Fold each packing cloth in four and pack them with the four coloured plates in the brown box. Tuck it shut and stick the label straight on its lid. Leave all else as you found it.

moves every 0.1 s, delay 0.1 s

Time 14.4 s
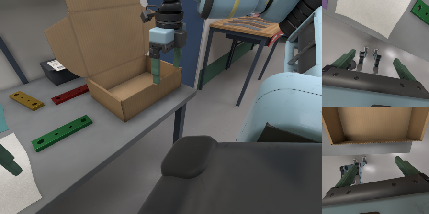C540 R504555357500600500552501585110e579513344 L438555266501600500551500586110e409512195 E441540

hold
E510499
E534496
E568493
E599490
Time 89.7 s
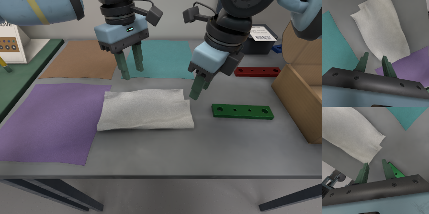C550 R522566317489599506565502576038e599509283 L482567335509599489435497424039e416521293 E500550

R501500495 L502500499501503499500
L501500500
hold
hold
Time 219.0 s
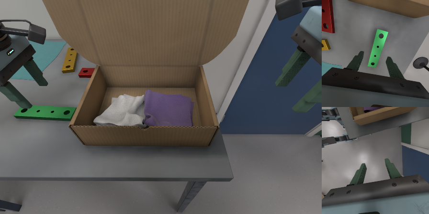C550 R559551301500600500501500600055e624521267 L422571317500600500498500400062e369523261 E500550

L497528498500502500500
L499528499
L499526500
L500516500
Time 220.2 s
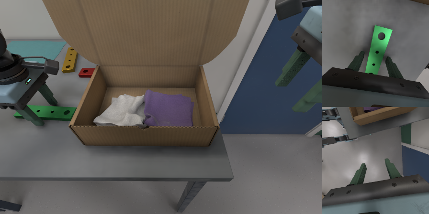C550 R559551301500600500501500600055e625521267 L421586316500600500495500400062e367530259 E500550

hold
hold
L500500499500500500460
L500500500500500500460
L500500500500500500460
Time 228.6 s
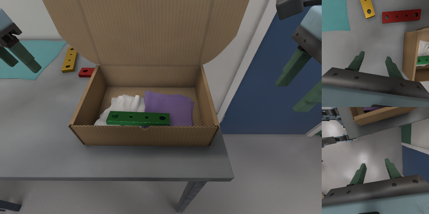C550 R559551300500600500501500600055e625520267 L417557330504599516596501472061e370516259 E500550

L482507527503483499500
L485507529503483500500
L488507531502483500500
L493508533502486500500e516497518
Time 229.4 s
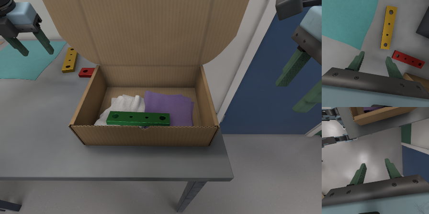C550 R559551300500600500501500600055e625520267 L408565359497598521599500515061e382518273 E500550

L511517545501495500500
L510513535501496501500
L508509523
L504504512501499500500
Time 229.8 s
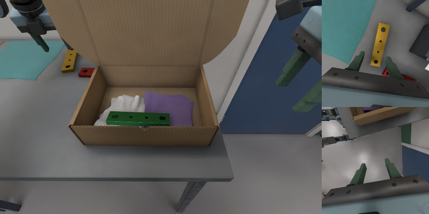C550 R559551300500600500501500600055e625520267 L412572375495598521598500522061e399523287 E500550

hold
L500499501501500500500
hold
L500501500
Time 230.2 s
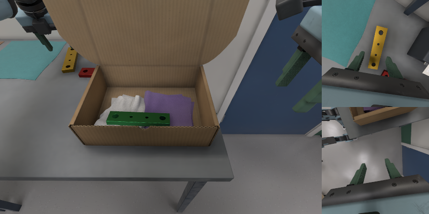C550 R559551300500600500501500600055e625520267 L413573377495597522597500523061e404525289 E500550

L501507503
L502515507
L502519508e510508506
L501520506e507507504
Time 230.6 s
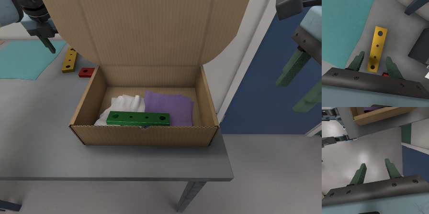C550 R559551300500600500501500600055e625520267 L413577379495597522597500523061e405527290 E500550

L500519503
L500520502
L500511502
L500505500
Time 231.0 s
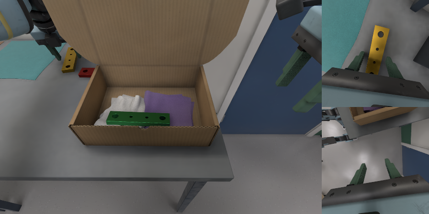C550 R559551300500600500501500600055e625520267 L413585381495597522597500523061e407530291 E500550

L500500499500499500500
L500500500
hold
hold
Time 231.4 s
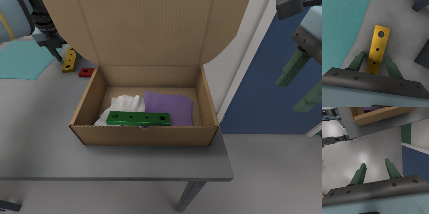C550 R559551300500600500501500600055e625520267 L413585381495597522597500523061e407531292 E500550

L500500500500500500460
L500500500500500500460
L500500500500500500460
L500500500500500500460
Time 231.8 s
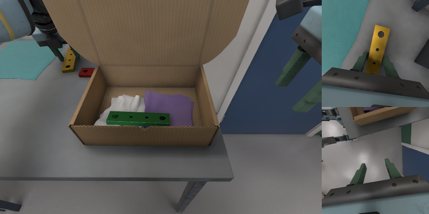C550 R559551300500600500501500600055e625520267 L413585381495597522597500523038e408531292 E500550

L500500500500500500490
L500500500500500500490
L500500500500500500490
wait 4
L499493499
L499485497
L498474494500501500500
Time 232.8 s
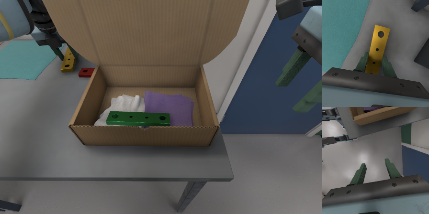C550 R559551300500600500501500600055e625520267 L413584380495597522597500523038e407530291 E500550

L496467489500502500500
L492467478500504500500
L490472468500506500500e459478473
L489475459500506500500
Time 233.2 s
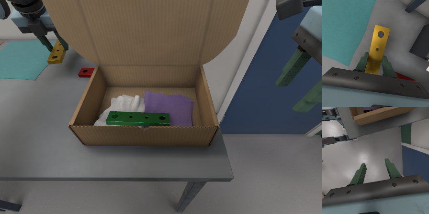C550 R559551300500600500501500600055e625520267 L411571373495597522598500519038e400524287 E500550

L491478454500506499500
L494483456500507499500
L498486459499508500500
L503489463499512500500
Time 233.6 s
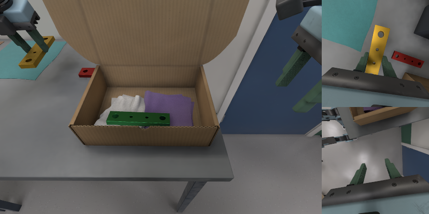C550 R559551300500600500501500600055e625520267 L407562355498597523600500509038e381518272 E500550

L507491466499515500500e481497477
L509492467499517500500
L510492468500518500500
L510494469500517500500
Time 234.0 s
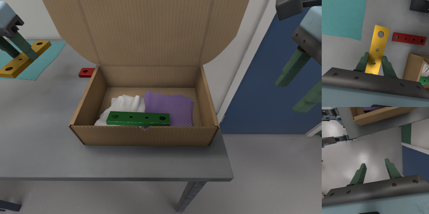C550 R559551300500600500501500600055e625520267 L410558340503597522599500486038e372517262 E500550

L511494470500517500500
L511495472499517500500e490508488
L511495475499517500500
L511497478499517500500
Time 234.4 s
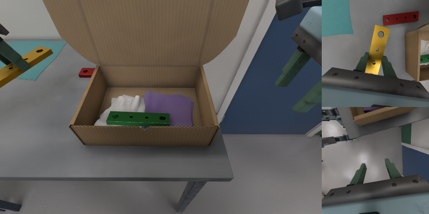C550 R559551300500600500501500600055e625520267 L415556328508597521592500461038e367520255 E500550

L511497481500517500500
L512499484500517500500
L513499487500517500500
L517500488500517500500
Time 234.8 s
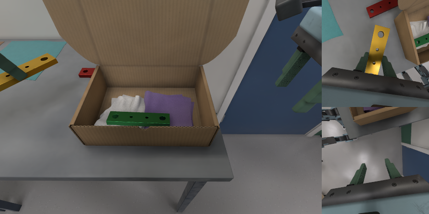C550 R559551300500600500501500600055e625520267 L420555320513597518579501439038e365522252 E500550

L521500489500517500500
L524499491500517500500
L527499492500517499500
L530499494500517499500e510493513
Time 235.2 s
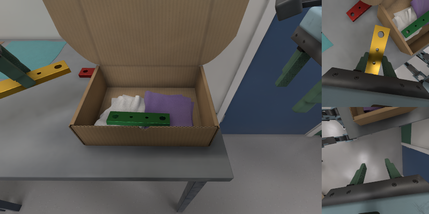C550 R559551300500600500501500600055e625520267 L429555315518597514561500420038e366521254 E500550

L532499495500517500500e513492516
L533499496500517501500e516492519
L535500497500517500500e517493520
L535499500500517499500
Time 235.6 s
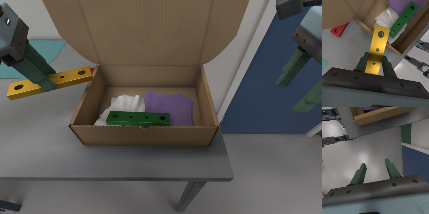C550 R559551300500600500501500600055e625520267 L444555313520598509538500408038e371518261 E500550

L535499501500517500500
L536500503500515500500
L539500505500512500500
L544500507500509500500e533493525
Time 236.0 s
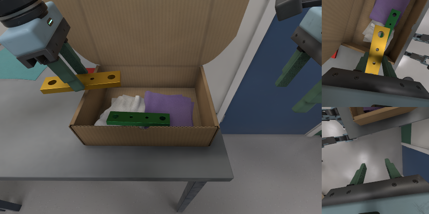C550 R559551300500600500501500600055e625520267 L460555314522597503515500401038e381517271 E500550

L551502508500507500500e540491526
L553503509500505500500e543493525
L550504509500505499500e542497522
L540506508501505499500e535500517
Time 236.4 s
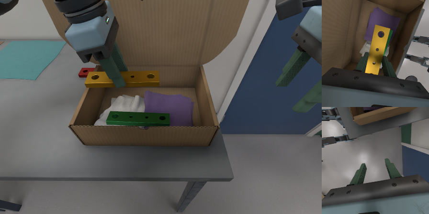C550 R559551300500600500501500600055e625520267 L481556318522598500505499400038e397513283 E500550

L528510506501504500500e525504512
L515520506501503500500e513508508
L506531507e504514506
L500529506500500499500
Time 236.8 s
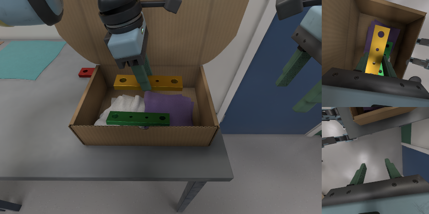C550 R559551300500600500501500600055e625520267 L492564321522598500499500400038e409515289 E500550

L499521504
L499510502
hold
hold
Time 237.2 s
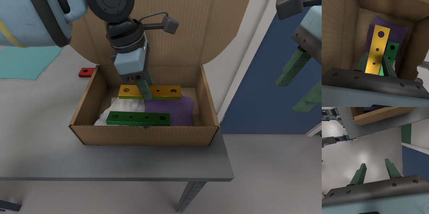C550 R559551300500600500501500600055e625520267 L492571322523597500499500400038e409520290 E500550

L500506501
L500513502
L500516502
L500515501
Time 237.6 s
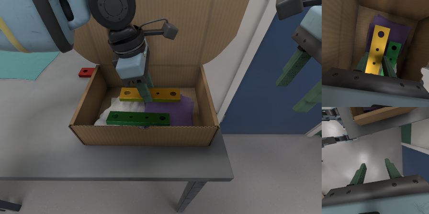C550 R559551300500600500501500600055e625520267 L492575323523597500499500400038e409522290 E500550

L500515500
L500514500e501503501
L500509500
hold
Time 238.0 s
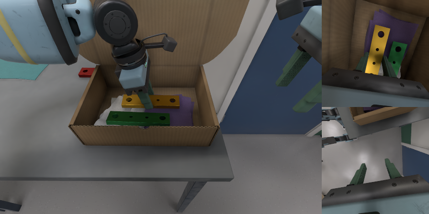C550 R559551300500600500501500600055e625520267 L492581323523597500499500400038e409525291 E500550

hold
hold
L500500500500500500510
hold
hold
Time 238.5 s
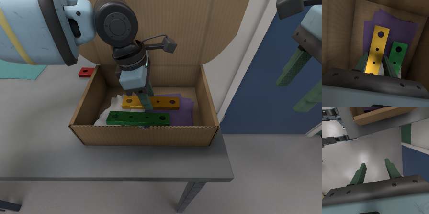C550 R559551300500600500501500600055e625520267 L492582323523597500499500400048e409525291 E500550

hold
hold
hold
hold
R497500500 L499494500
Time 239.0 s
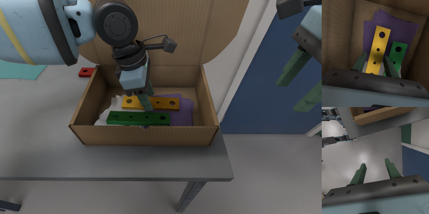C550 R559551300500600500501500600055e625520267 L492582323523597500499500400048e409525291 E500550

R493500501500500499497 L498486499
R487501501500500498500 L496475498500500501500
R481501501500500498500 L494466496500500502500
R478501501500500498500 L491459492500500503500
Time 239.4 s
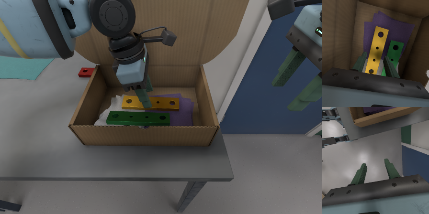C550 R556551301501600500501500600052e622519269 L491576322522597500499500400048e408522290 E500550

R477501501500500498497 L489459488500500503500e495476491
R477502502 L487467482500500503500e492479490
R478502502500500498500 L485476477500500503497e488484489
R479502501 L483484471499500503500e484488488
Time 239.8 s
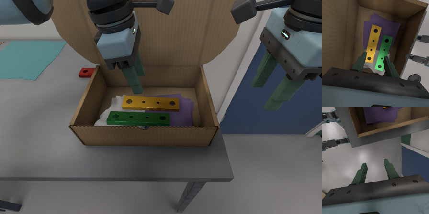C550 R546552301504600500500500600049e614517276 L487560317518598501499501400048e406513287 E500550

R479500501500500498500 L483488468499500503500e482490487
R484500501 L487493472e485493489
R490501501500500499497 L491498481500500501500
L496500491
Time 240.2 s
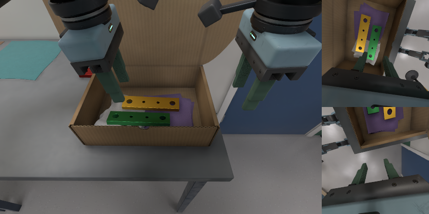C550 R537552302507600500501500600049e606515281 L480554305515599500499500400045e399509281 E500550

hold
hold
hold
L500500500
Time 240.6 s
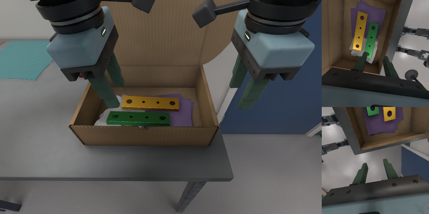C550 R536552302507600500501500600046e605515282 L479554302514599500499500400045e397509280 E500550

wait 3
B500502500
B501504500
B501506500
B501509500
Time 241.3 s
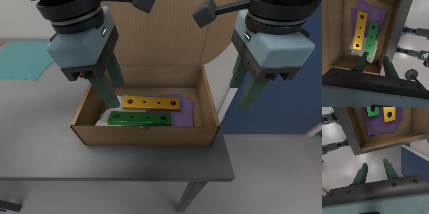C550 R536552302507600500501500600046e606515282 L479554302514599500499500400045e397509280 E500550

B501511500
B501513500
B502514500
B502516500
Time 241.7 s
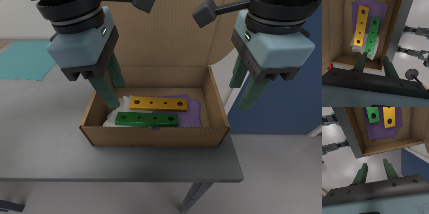C550 R536552302507600500501500600046e605515282 L479554302514599500499500400045e397509281 E500550

B502518500
B503520500
B503522500
B503524499
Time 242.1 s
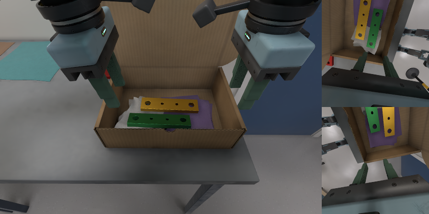C550 R536552302507600500501500600046e607515282 L479554303514599500499500400045e398509280 E500550

B503526499
B503528500
B503529500
B504530500
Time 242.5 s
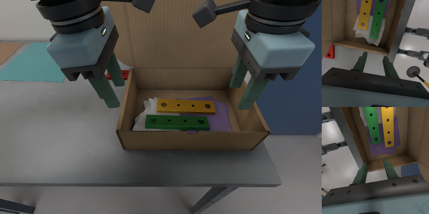C550 R536552302507600500501500600046e607515282 L479554302514599500499500400045e399509280 E500550

B504531500
B504533500
B504534500
B504535499
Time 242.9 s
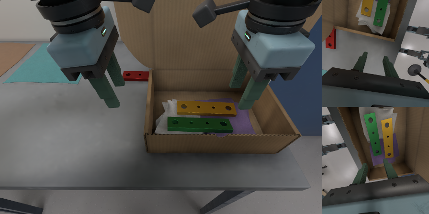C550 R536552302507600500501500600046e605515282 L479554302514599500499500400045e397509280 E500550

B505536499
B505537500
B505538500
B504539500
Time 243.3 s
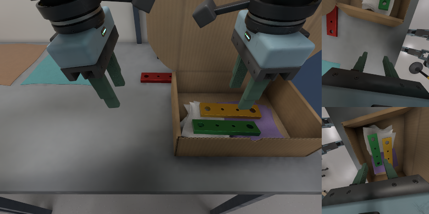C550 R536552302507600500501500600046e605515282 L479554302514599500499500400045e397509280 E500550

B504539500
B505540500
B505540499
B505540499
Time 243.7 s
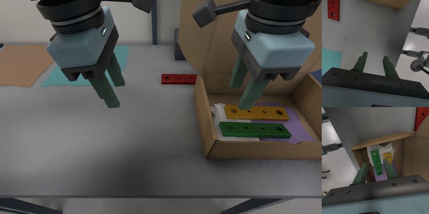C550 R536552302507600500501500600046e605515282 L479554302514599500499500400045e397509280 E500550

B505540500
B505541500
B505541500
B505540500
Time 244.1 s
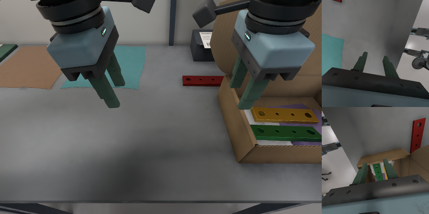C550 R536552302507600500501500600046e608515282 L479554302514599500499500400045e399509280 E500550

B505540500
B505539499
B505539499
B505538500
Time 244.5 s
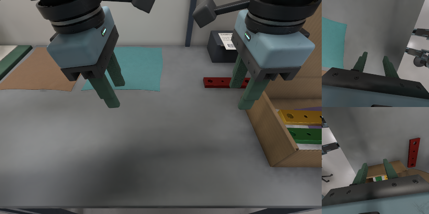C550 R536552302507600500501500600046e605515282 L479554302514599500499500400045e397509280 E500550

B504538500
B504537500
B504536500
B504534500
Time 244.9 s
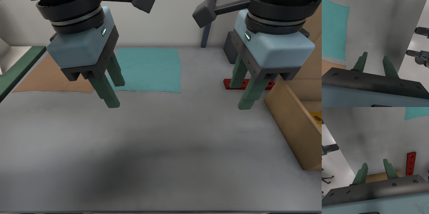C550 R537552302507600500501500600046e606515282 L479554302514599500499500400045e397509280 E500550

R500500500 B504533499
B504532499
B504531500
B504530500
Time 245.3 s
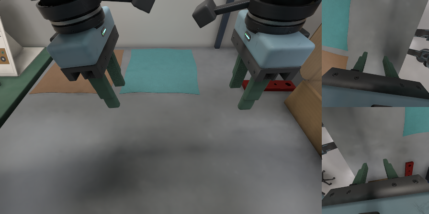C550 R536552302507600500501500600046e607515282 L479554302514599500499500400045e399509280 E500550

B504528500
B503526500
B503524500
B503523500
